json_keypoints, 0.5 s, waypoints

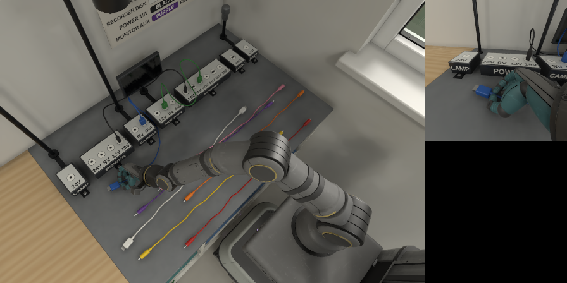R 583 329 800, 16 67 -73, 97 -23 0, 0, tips 15 29 91, 16 44 92, 6 37 62. Base. Camera 213 326 1655, 29 -34 -90, -69 -72 5
{"arm": {"points": [564.3, 248.4, 886.7, 573.6, 330.9, 799.5, 593.1, 326.3, 799.6], "thumb": [14.8, 29.3, 91.0], "index": [15.7, 44.1, 92.2], "middle": [5.7, 36.7, 61.9]}, "base": [0.0, 0.0, 0.000]}

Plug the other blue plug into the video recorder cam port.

{"arm": {"points": [564.7, 248.9, 896.3, 573.8, 331.5, 809.1, 593.8, 326.8, 809.2], "thumb": [14.8, 34.3, 88.3], "index": [16.7, 39.1, 89.2], "middle": [5.7, 36.8, 57.3]}, "base": [-0.1, 0.9, 0.000]}
